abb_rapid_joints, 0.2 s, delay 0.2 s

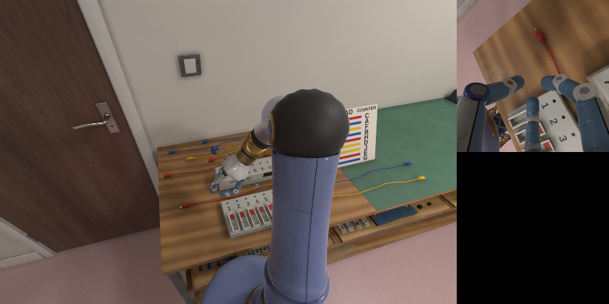R joints 7 18 -8 119 42 61 24, 433 55 930, 0 57 -82, 42 -74 -52, 26, tips 0 -21 147, 18 10 147, -18 10 147. Torso joints 480. Base. Head -15 44. Camera 19 130 1509, 70 -19 -69, -26 -97 0
MoveAbsJ [6.8,18.0,-7.6,119.4,42.3,60.6,23.6], vmax, fine, tool0;
g_MoveTo 25.6;
Set_thumb [0.0,-21.2,146.9];
Set_index [17.8,10.3,146.6];
Set_middle [-18.0,10.3,146.6];
Set_torso [480.1];
Set_base [0.0,0.0,0.0];
Set_head [-15.1,43.9];

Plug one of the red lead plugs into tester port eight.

MoveAbsJ [4.4,28.4,-4.8,115.3,55.5,59.7,38.3], vmax, fine, tool0;
g_MoveTo 26.1;
Set_thumb [0.0,-21.0,147.2];
Set_index [18.0,10.2,146.8];
Set_middle [-17.5,10.1,146.3];
Set_base [0.2,0.0,0.0];
